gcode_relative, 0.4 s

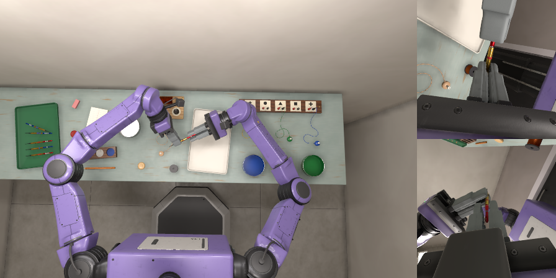R 479 -35 158, -41 90 -17, -77 -44 -47, 12. L 458 23 153, -59 -42 -69, -69 -18 70, 6. Base. Camera 341 -89 1169, 13 -1 -99, 2 -100 1

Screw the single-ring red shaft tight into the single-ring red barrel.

T1 G91 G1 X0.2 Y0.0 Z-0.4 A-24.0 B37.3 C-15.7 S0.1
T2 G91 G1 X0.0 Y0.0 Z0.0 A0.0 B0.0 C0.0 S0.0
